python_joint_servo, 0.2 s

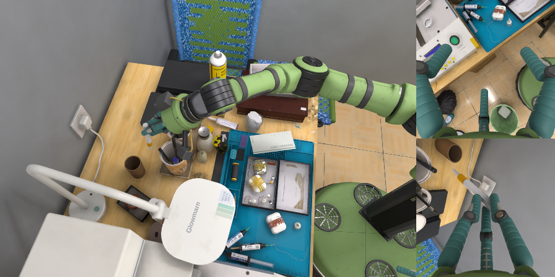R joints 91 62 -66 64 -131 72 -103, 629 -607 300, 59 -48 -65, 80 34 49, 16. L joints 56 42 -43 132 -102 73 18, 417 11 220, 28 -72 -63, -88 -45 13, 102. Torso joints 622. Camera 712 -207 949, -25 -39 -88, -81 59 -3
right.servo_j([1.597, 1.084, -1.158, 1.111, -2.283, 1.261, -1.804])
right.gripper.move(0.016)
left.servo_j([0.978, 0.734, -0.744, 2.308, -1.783, 1.266, 0.309])
left.gripper.move(0.102)
torso.move(0.622)

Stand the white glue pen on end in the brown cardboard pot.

right.servo_j([1.515, 0.988, -1.180, 0.877, -2.331, 1.010, -1.840])
right.gripper.move(0.000)
left.servo_j([0.978, 0.734, -0.744, 2.306, -1.782, 1.266, 0.308])
